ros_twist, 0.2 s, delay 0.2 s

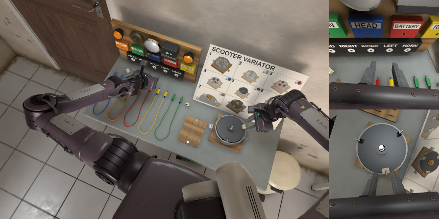R 526 -77 103, -12 26 -96, 86 51 3, 29. L 533 418 111, 75 0 -67, 0 -100 0, 35. Base. Camera 28 48 1093, 35 22 -91, 50 -86 -1

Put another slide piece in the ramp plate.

right_twist: {linear: {x: 0.011, y: -0.088, z: 0.019}, angular: {x: 0.37, y: 0.04, z: -0.62}}
right_gripper: {position: 0.029}
left_twist: {linear: {x: -0.009, y: 0.212, z: -0.055}, angular: {x: 0.00, y: 0.06, z: -0.63}}
left_gripper: {position: 0.035}
cmd_vel: {linear: {x: 0.000, y: 0.000}, angular: {z: 0.00}}
